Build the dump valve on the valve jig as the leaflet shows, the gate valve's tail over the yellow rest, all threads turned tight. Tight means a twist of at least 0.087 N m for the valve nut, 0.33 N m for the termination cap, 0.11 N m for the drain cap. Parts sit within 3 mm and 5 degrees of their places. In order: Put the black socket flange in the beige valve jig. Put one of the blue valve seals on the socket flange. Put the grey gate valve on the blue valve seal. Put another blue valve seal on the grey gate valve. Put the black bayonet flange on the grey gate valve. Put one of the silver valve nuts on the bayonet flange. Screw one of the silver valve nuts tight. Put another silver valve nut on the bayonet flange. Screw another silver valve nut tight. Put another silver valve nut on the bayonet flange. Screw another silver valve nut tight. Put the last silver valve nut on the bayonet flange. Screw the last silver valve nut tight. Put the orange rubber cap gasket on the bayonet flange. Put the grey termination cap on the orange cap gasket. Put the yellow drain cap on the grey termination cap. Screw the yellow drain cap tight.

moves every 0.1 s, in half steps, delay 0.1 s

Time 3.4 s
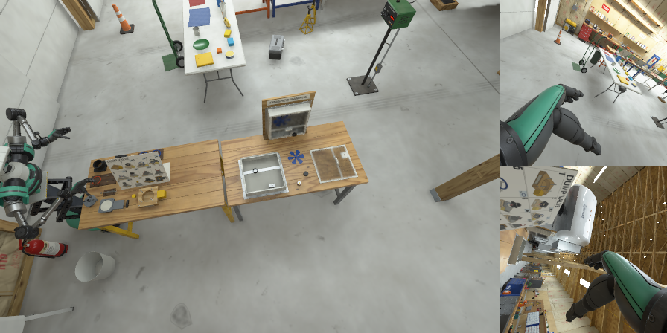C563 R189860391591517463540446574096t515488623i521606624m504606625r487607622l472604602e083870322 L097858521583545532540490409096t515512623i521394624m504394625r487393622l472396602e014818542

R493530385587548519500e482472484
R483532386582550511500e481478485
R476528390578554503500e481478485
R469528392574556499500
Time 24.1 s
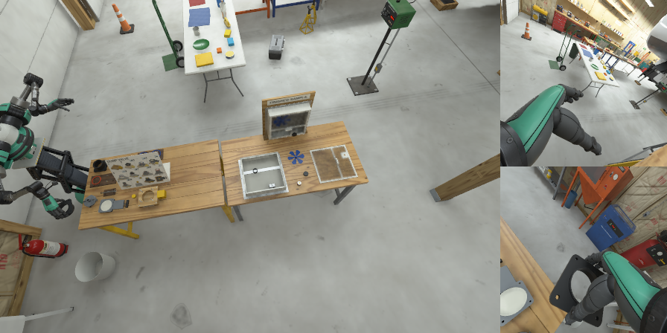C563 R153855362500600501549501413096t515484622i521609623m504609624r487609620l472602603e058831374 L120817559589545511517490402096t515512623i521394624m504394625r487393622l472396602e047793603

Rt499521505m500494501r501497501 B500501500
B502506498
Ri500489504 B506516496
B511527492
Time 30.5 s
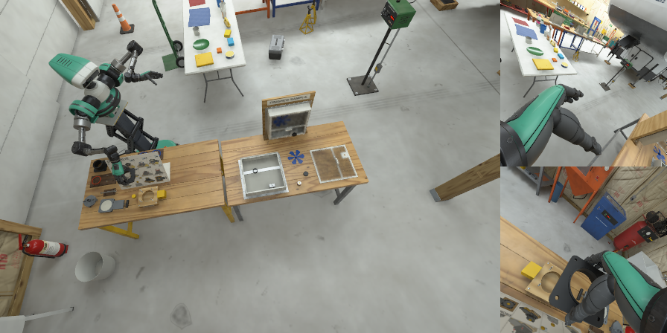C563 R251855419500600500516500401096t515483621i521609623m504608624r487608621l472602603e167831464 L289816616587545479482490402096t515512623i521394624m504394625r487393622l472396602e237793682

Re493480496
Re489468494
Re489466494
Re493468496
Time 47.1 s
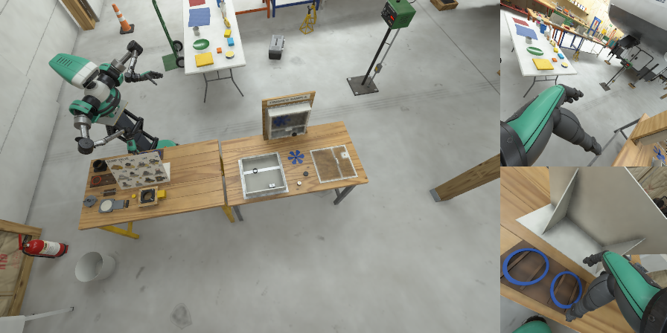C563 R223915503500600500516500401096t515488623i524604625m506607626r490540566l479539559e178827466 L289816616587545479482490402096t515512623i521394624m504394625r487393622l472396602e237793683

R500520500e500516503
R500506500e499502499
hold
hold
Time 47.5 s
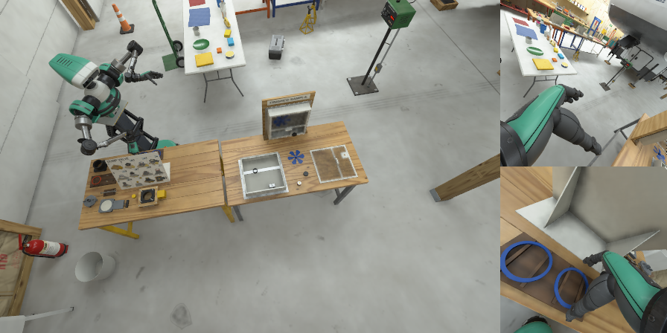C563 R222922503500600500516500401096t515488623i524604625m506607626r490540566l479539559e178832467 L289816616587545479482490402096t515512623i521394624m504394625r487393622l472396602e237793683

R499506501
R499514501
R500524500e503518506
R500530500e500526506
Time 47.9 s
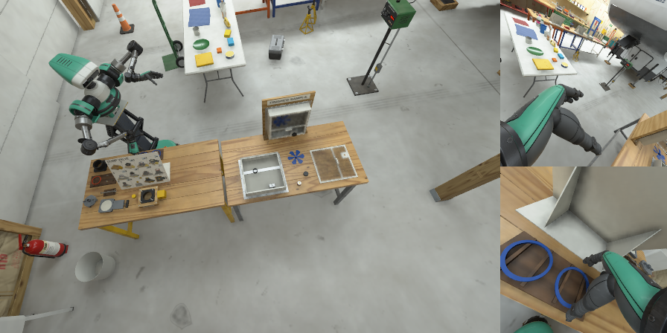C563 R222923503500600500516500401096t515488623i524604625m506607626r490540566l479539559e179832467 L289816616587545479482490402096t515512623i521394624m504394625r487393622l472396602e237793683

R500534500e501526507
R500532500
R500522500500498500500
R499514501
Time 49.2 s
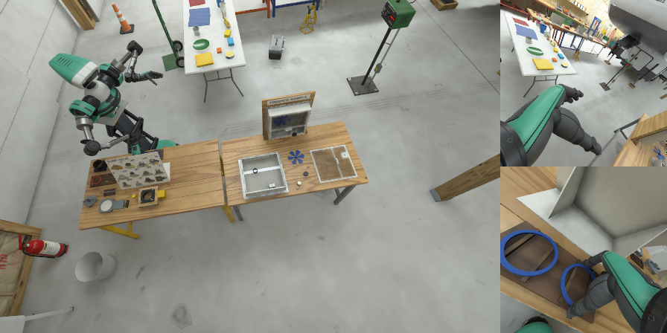C563 R222932503500600500517500401093t515492624i523597627m506602626r490540566l479539559e180838469 L289816616587545479482490402096t515512623i521394624m504394625r487393622l472396602e237793683

Ri500505499m501500500r500501498l500500498
Rm500499500r500500497
Rr500501498l500500498
Rr500500498
Rt499502500
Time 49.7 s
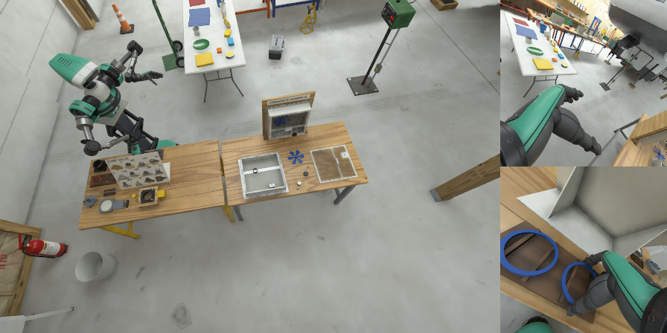C563 R222932503500600500517500401093t516495625i523603625m506602626r490541563l478539557e180838469 L289816616587545479482490402096t515512623i521394624m504394625r487393622l472396602e237793683

hold
R500496500i500499500
R500488500t500501500m500499500
R503470500i500499500
R507448502i500499500m500498500
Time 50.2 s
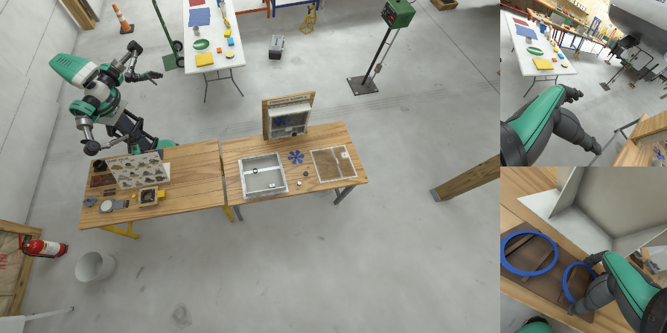C563 R222931503500600500517500401091t515496625i523602625m506602626r490540562l478539556e179837469 L289816616587545479482490402096t515512623i521394624m504394625r487393622l472396602e237793683

R513422505t500501500
R520398509e493460490
R525380509t500502500i500499500e495456491
R530372508e496454493
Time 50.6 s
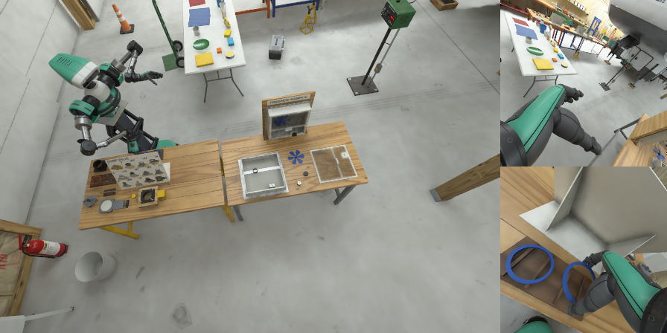C563 R225912504500600500517500401090t515497625i523601625m506601625r490540562l478539556e176829466 L289816616587545479482490402096t515512623i521394624m504394625r487393622l472396602e237793683

R532370505e499456496
R534370501i500499500m500499500e499458496
R536370494r500500501l501500501e503456500
R537370487
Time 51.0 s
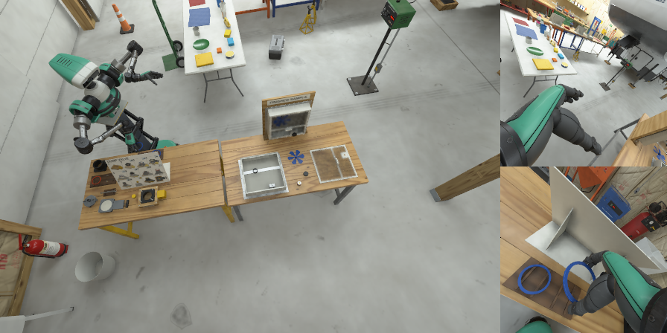C563 R231889505500600500517500401088t515498625i523601625m506600625r490540562l478539556e176823465 L289816616587545479482490402096t515512623i521394624m504394625r487393622l472396602e237793683

R539374480t501500500
R542374471t500499500r500500501l500500501e501454504
R545380460e497436506
R547386450t499500500r500500501e491434505
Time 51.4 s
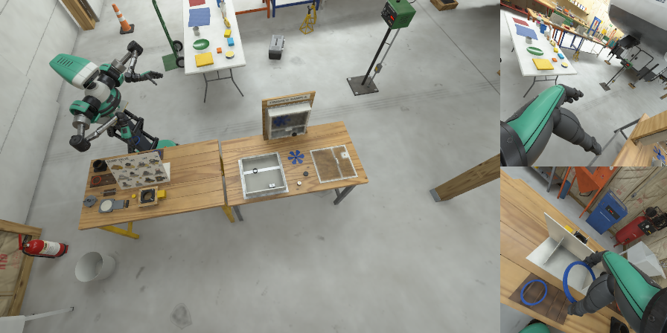C563 R239863501500600500517500401089t515497625i523600625m506600625r490540564l479539557e176814465 L289816616587545479482490402096t515512623i521394624m504394625r487393622l472396602e237793683

R547398436e490448507
R547408422500502500500t500502500l500500501e491464505
R546424406e491478503
R545444394
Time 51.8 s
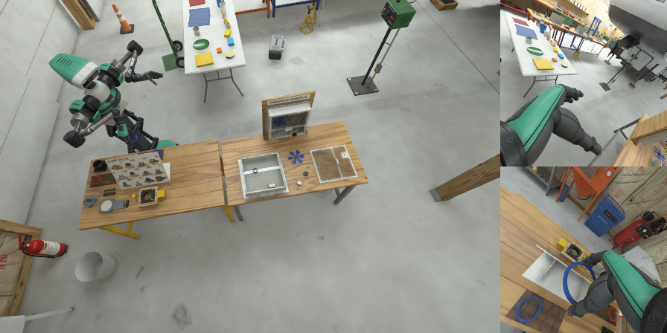C563 R249841488499600500517500401090t515496624i523600625m506600625r490540565l479539558e174802466 L289816616587545479482490402096t515512623i521394624m504394625r487393622l472396602e237793682

R541470384
R537494376
R531518376
R524538378e492518494
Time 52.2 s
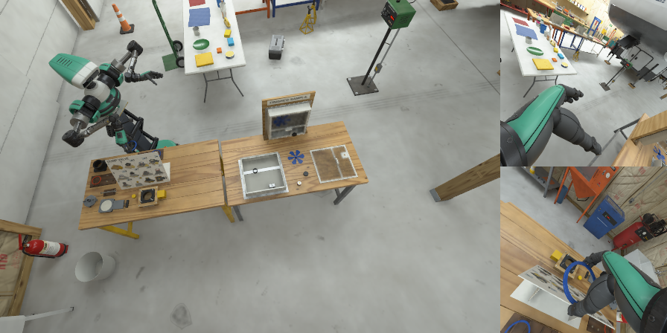C563 R258833465499600501516501401089t515496624i523600625m506600625r490540565l478539559e173802466 L289816616587545479482490402096t515512623i521394624m504394625r487393622l472396602e237793683

R517558382
R511574387
R504588394
R498596402
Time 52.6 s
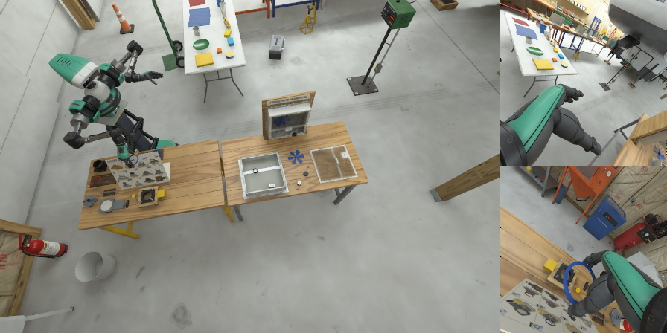C563 R262843441499600501516501401089t515496624i523600625m506600625r490540565l478539559e173806465 L289816616587545479482490402096t515512623i521394624m504394625r487393622l472396602e237793683

R494604409
R489610416
R485614426
R482618432e510530499
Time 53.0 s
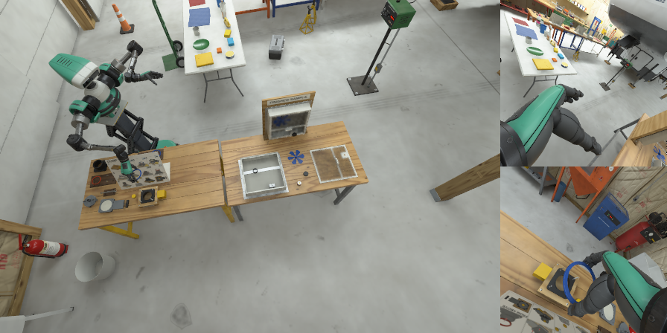C563 R261866420499600501516501401089t515496624i523600625m506600625r490540565l478539559e174814464 L289816616587545479482490402096t515512623i521394624m504394625r487393622l472396602e237793683

R482614440e514526503
R481602451
R484582466
R488558476
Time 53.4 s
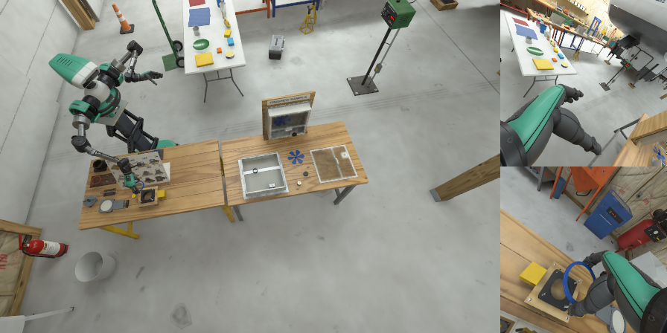C563 R258885409499600501516501401089t515496624i523600625m506600625r490540565l478539559e176818465 L289816616587545479482490402096t515512623i521394624m504394625r487393622l472396602e237793683

R493534487
hold
R500504500
hold
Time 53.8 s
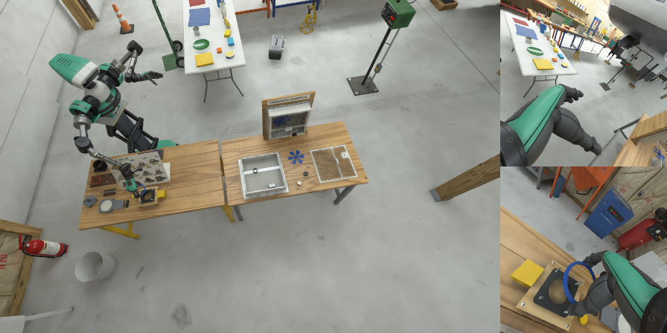C563 R257893405500600501516501401089t515496624i523600625m506600625r490540565l478539559e178822466 L289816616587545479482490402096t515512623i521394624m504394625r487393622l472396602e237793683

hold
R499508501
R499520501
R500538500
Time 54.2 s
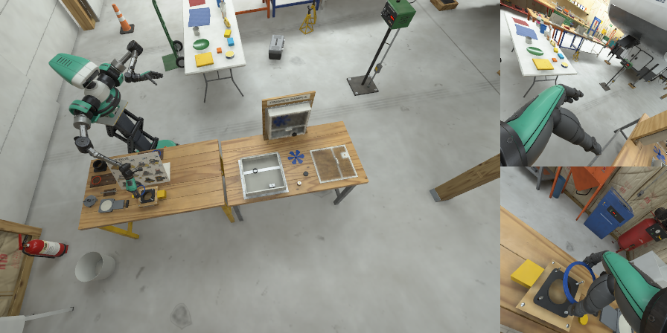C563 R257894405500600500516500401089t515496624i523600625m506600625r490540565l478539559e178822466 L289816616587545479482490402096t515512623i521394624m504394625r487393622l472396602e237793683

R500552500
R499560501r500500501
R500560503
R500546500
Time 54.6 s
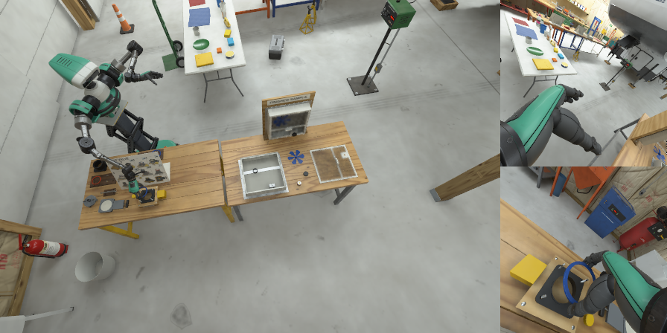C563 R257904405500600501516501401089t515496624i523600625m506600625r490540565l478539559e181826467 L289816616587545479482490402096t515512623i521394624m504394625r487393622l472396602e237793683

R500528500
R499512499
hold
hold
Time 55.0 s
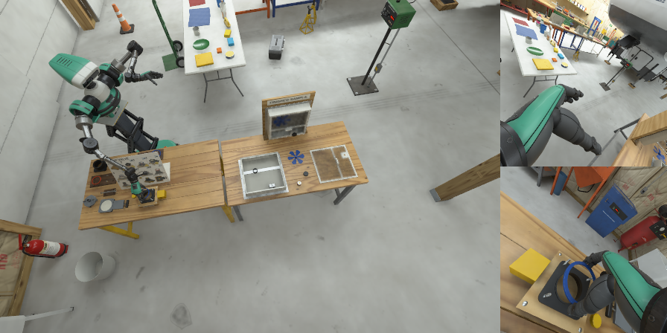C563 R257911405500600501516501401089t515496624i523600625m506600625r490540565l478539559e183830468 L289816616587545479482490402096t515512623i521394624m504394625r487393622l472396602e237793683

hold
R500504500
R500512500497500500500
R500524500
R499532499
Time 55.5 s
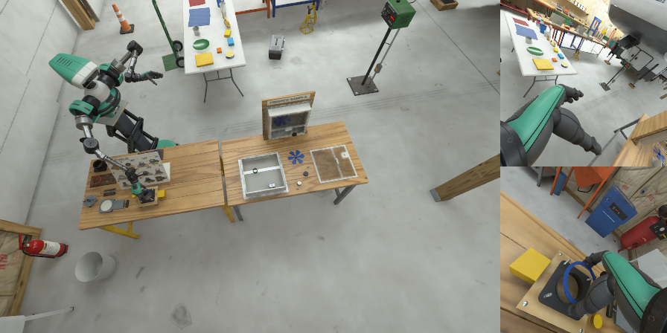C563 R257912405500600500516500401089t515496624i523600625m506600625r490540565l478539559e184830469 L289816616587545479482490402096t515512623i521394624m504394625r487393622l472396602e237793683

R500534497
R500532497
R500522500
R500512500
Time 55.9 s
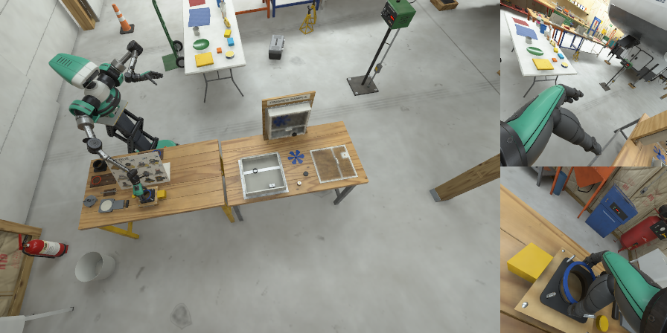C563 R257920405500600500516500401089t515496624i523600625m506600625r490540565l478539559e187835472 L289816616587545479482490402096t515512623i521394624m504394625r487393622l472396602e237793683

hold
hold
hold
R501500501
R499504501
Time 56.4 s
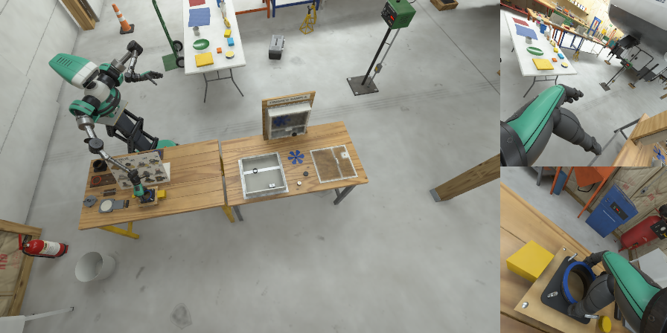C563 R257921405500600499516499401089t515496624i523600625m506600625r490540565l478539559e188836472 L289816616587545479482490402096t515512623i521394624m504394625r487393622l472396602e237793683

R499506501
R500506500
R501506501
R500508500
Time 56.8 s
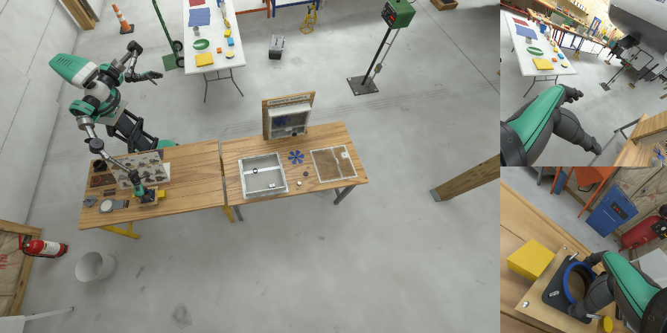C563 R257922405500600499516499401089t515496624i523600625m506600625r490540565l478539559e188837472 L289816616587545479482490402096t515512623i521394624m504394625r487393622l472396602e237793683

R499508499
R500508500501500499500
R499506501
R500500500500500500500
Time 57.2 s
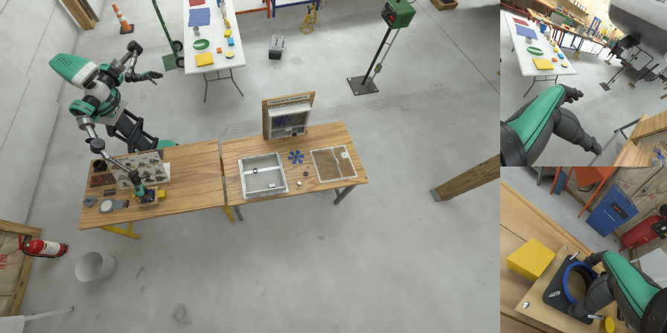C563 R257923405500600499516499401089t515496624i523600625m506600625r490540565l478539559e189838473 L289816616587545479482490402096t515512623i521394624m504394625r487393622l472396602e237793683

hold
hold
hold
R499500501
hold
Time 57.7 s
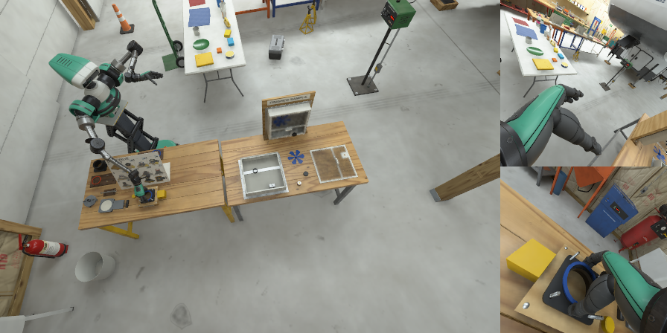C563 R257923405500600499516499401089t515496624i523600625m506600625r490540565l478539559e189838473 L289816616587545479482490402096t515512623i521394624m504394625r487393622l472396602e237793683

hold
Rt500501500
R499500501t500499500i500501500m500501500
Rt500498500i500502500m500502500
Rt500497500m500502500
Rt500497500i500503500m500503500
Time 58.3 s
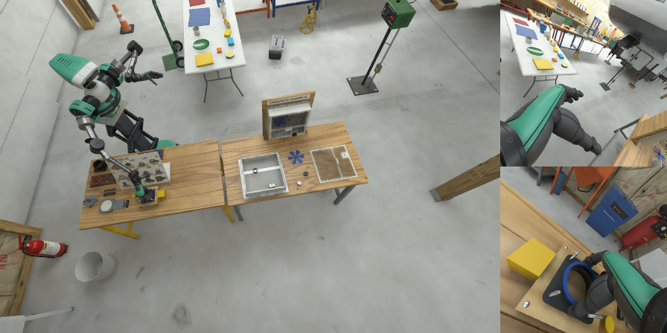C563 R257923405500600499516499401092t515495624i523602625m506601625r490540565l478539559e188837473 L289816616587545479482490402096t515512623i521394624m504394625r487393622l472396602e237793683

Rt500493499i500504499m500505500
Rm500504500
hold
R500498500l500500501
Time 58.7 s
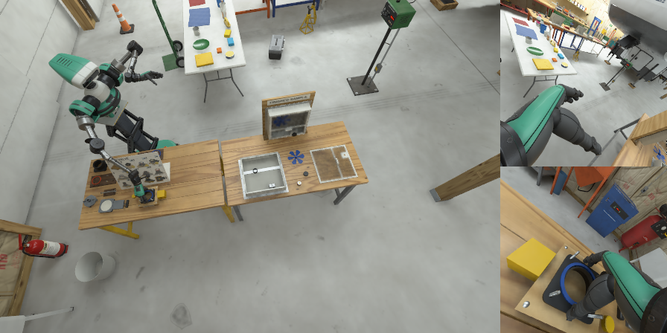C563 R257923405500600499516499401096t515488623i523606624m506606625r490540565l478539559e188837473 L289816616587545479482490402096t515512623i521394624m504394625r487393622l472396602e237793683

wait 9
R499500501
R497500506
R496500507
R494498508503500500500
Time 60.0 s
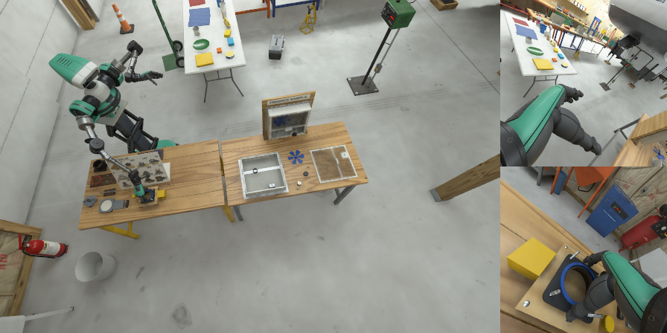C563 R256923406500600499516499401096t515487623i523606624m506606625r490540566l478539560e188837472 L289816616587545479482490402096t515512623i521394624m504394625r487393622l472396602e237793683

R496498510
R496498507
R497496506
R499490501
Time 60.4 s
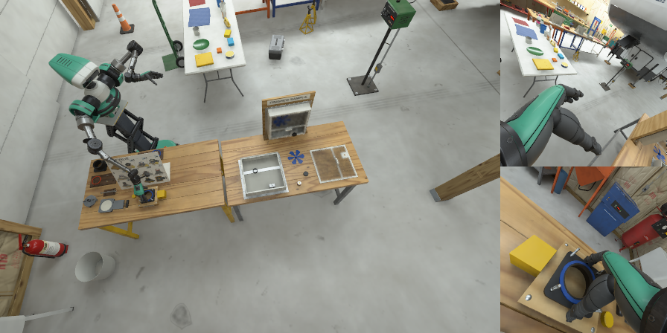C563 R255923407500600500516500401096t515487623i523606624m506607625r490540566l478539560e186836471 L289816616587545479482490402096t515512623i521394624m504394625r487393622l472396602e237793683

R500476494
R500468492
R500466492
R500474494
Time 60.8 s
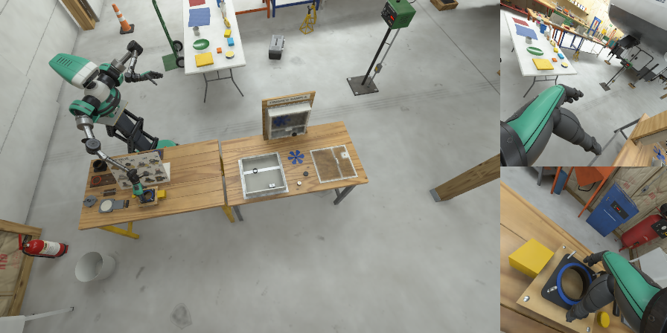C563 R255918406500600500516500401096t515487623i523606624m506607625r490540566l478539560e184833469 L289816616587545479482490402096t515512623i521394624m504394625r487393622l472396602e237793683

R500486497
hold
hold
hold
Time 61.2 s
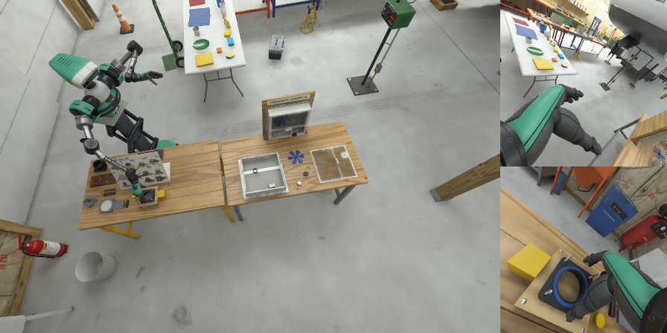C563 R255916406500600501516500401096t515487623i523606624m506607625r490540566l478539560e183832469 L289816616587545479482490402096t515512623i521394624m504394625r487393622l472396602e237793683

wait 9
Rt500498499i500503499m500501499r500500501
Rt501491496i499510495m500506496r499500510l500500502
Rt500484491i498516491m499513492r497516536l500503524
Rt501480486i498519485m498520486r496556547l496532544
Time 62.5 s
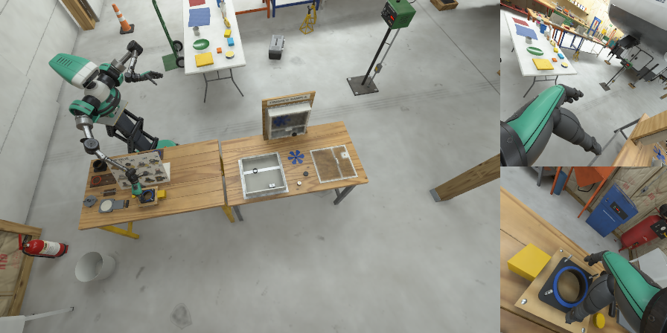C563 R255916406500600501516500401096t515483621i523611622m506610623r490540571l478539561e183832469 L289816616587545479482490402096t515512623i521394624m504394625r487393622l472396602e237793683

Rt498485488i499516487m498515489r496584530l491573531
Rt500492492i499510490m499509492r498570507l490582500
Rt500497496m500506495r502536493l493553484
Ri500502498m500504497r502515493l499521483
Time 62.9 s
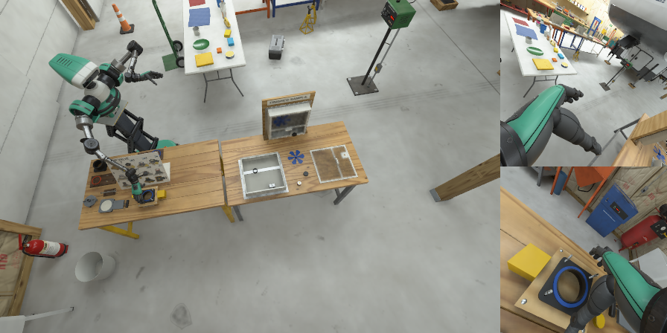C563 R255916406500600501516500401096t515464607i521629608m504628610r486622610l469619590e183832469 L289816616587545479482490402096t515512623i521394624m504394625r487393622l472396602e237793683

Rt500501501i500496503m500499502r501504500l502502499
R494488500t500504504i500493505m500495504r500499503l503500501
R487474498497500500500t500504504m500495504r500495504
R476448495494500497500t500505504i500495504m500495504r500495503l501496504
